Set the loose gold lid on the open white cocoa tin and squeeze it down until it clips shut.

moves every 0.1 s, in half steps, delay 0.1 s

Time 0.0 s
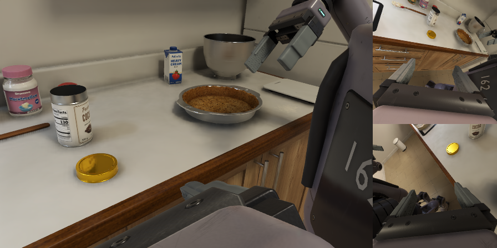C526 R541535378441568456468531590094e619553389 L496534277485554583589471535094e493562189

hold
R485506498501502498500
R464512495505506496500
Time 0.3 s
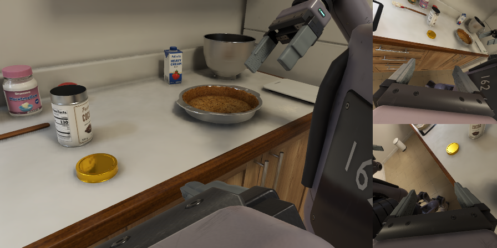C526 R540535378441568456468531590094e619552390 L496534277485554583589471535094e493562189

R438520491509510493500
R418528489510514492500
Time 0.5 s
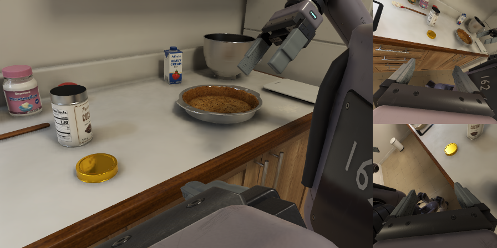C526 R534538377441571460472529592094e617549392 L496534277485554583589471535094e493562189

R408532487511514490500e458452552
R403534487513516489500e441446561
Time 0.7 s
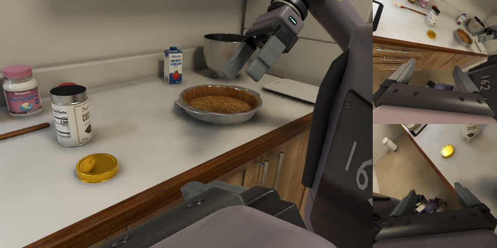C526 R526540376442573465477527594094e616546395 L496534277485554583589471535094e493562189

R401534486513516489500e426444563
R401536486512516491500e407446559
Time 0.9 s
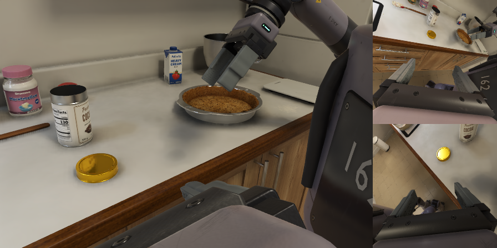C526 R516544374444578472483523596094e609541401 L496534277485554583589471535094e493562189

R400536488512518491500e389454555
R401538486512518491500
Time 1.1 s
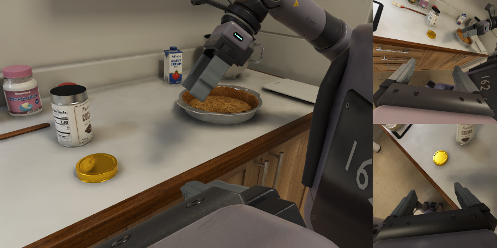C526 R503549372446582480491518598094e593532411 L496534277485554583589471535094e493562188

R401540486512518491500
R403542487512516491500
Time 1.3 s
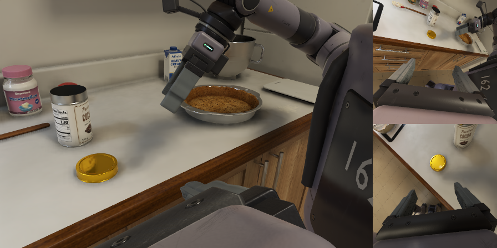C526 R495552371448584485496515599094e586530413 L496534277485554583589471535094e493562188

R407544489513516489500
R409546488512518488500
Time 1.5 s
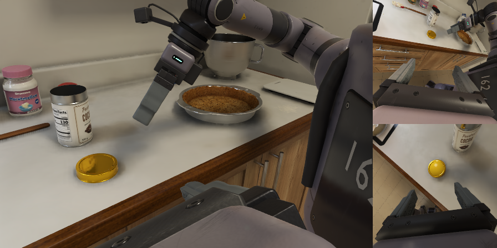C526 R485557369450586492502511599094e571529416 L496534277485554583589471535094e493562188

R417548491511516490500
R430550493511514493500
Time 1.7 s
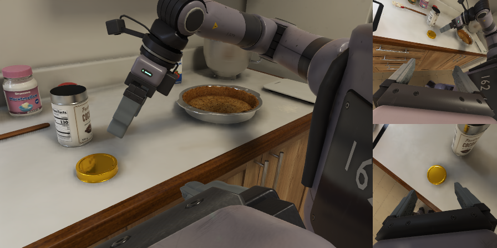C526 R475562368454589498509506599094e557529415 L495534277485554583589471535094e493562188

R448548497510512494500
R466542499
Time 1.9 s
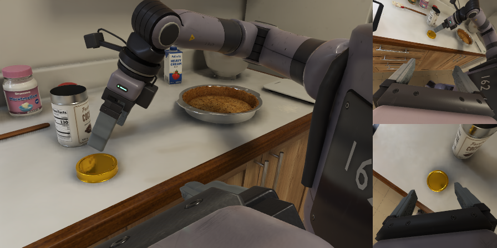C526 R468568367457590504513502599094e547530413 L495534277485554583589471535094e493562188

R483530502503504499500
R493512500
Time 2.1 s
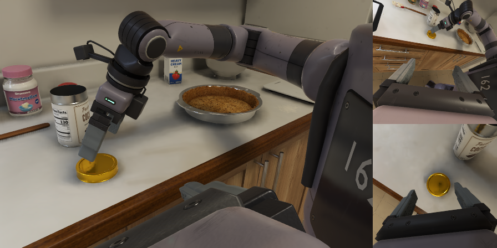C526 R465572367458590506515500599094e542532412 L495534277485554583589471535094e493562188

R497504501
R497500501500500500500
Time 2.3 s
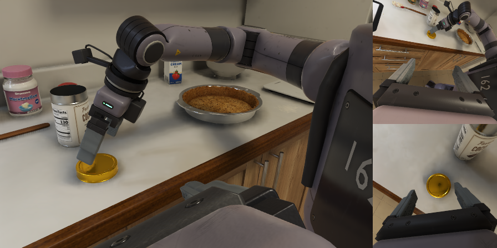C526 R465573367458590507516500599094e541532412 L495534277485554583589471535094e493562188

R499500502
hold
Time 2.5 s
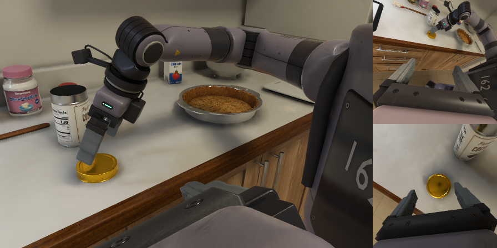C526 R465573367458590507516500599094e541532411 L495534277485554583589471535094e493562188

hold
R492516509
R485532517
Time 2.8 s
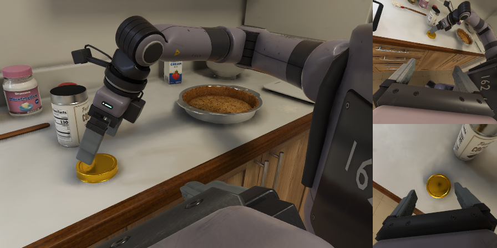C526 R465573367458590507516500599094e541532412 L496534277485554583589471535094e493562188

R488546516e505502503
R494550510e504508500
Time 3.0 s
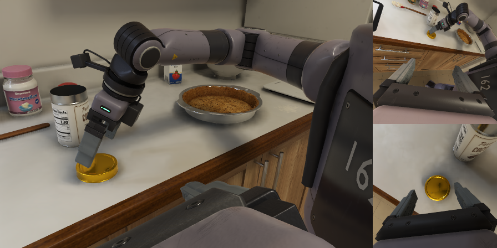C526 R463577369458590507516500599094e542533412 L495534277485554583589471535094e493562189

R498542503e503508502
R500532500e502506501
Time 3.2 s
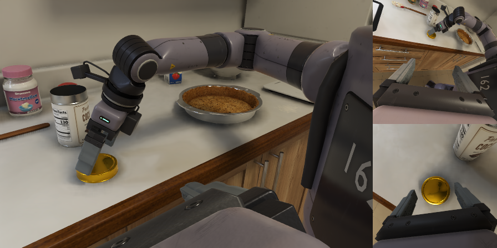C526 R462582370458590507516500599094e542534412 L495534277485554583589471535094e493562189

R500518500
R500508500
